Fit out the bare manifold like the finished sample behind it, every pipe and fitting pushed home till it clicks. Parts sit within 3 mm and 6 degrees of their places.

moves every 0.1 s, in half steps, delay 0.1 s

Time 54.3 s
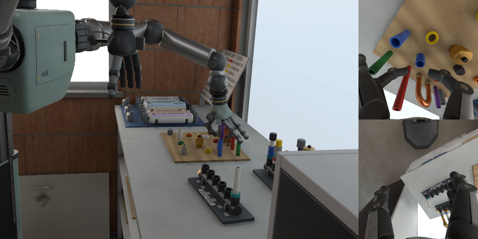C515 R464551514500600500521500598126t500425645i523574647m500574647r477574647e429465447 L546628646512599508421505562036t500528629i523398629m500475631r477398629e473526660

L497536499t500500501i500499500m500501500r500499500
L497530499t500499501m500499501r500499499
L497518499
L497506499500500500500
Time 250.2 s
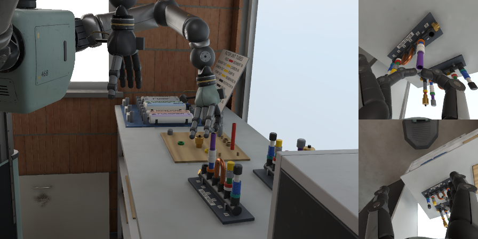C515 R464551514500600500521500598126t500425645i523574647m500574647r477574647e429465447 L529593555519597485549504587005t500513629i523397629m500491630r477397629e486505632

Lt500496499m500505500
Lt500495499m500503500
Lt500495500
L498500501
L498504501499500503500t500499499i500501501m500504498r500501501
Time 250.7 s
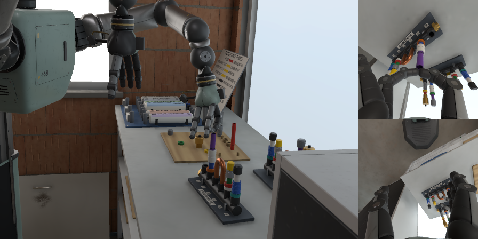C515 R464551514500600500521500598126t500425645i523574647m500574647r477574647e429465447 L529593555519597485549504587000t500509630i523397629m500494631r477397629e486505632

L497520499t500499498i500503503m500505497r500505505
L499544498i500504504r500506505
L499552498t500496497i500504503m500510494
L497548503t500488494i500504503m500523485r500504503
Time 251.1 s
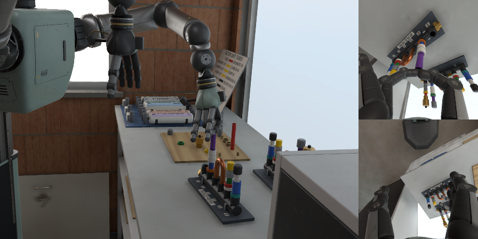C515 R463551514501600500521500598126t500425645i523574647m500574647r477574647e429465447 L529595555520597484548505587000t500508624i523402633m500495627r477403634e487507632

Lt500480489i500504503m500531475r500506505
Lt500479488i500503502m500532474r500507505
Lt500480489i500502502r500507505
L494528500t500483491i500499499m500529479r500503502e502506499
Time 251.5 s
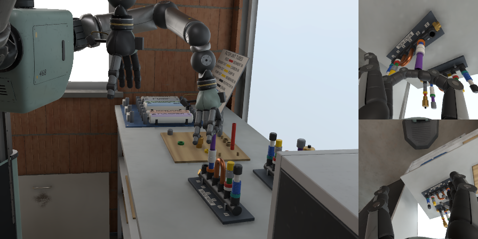C515 R463551514500600500521500598126t500425645i523574647m500574647r477574647e429465447 L530596555519597484548505587000t500507623i523410640m500495626r477410639e487507631

L494504500t500497500i500496497m500512494r500495496e499494498
L496486499t500514504i500493495m500488503r500491493e497492503
L497474499t500520505i500491493m500478503r500488490e495488504
L492462515i500492494
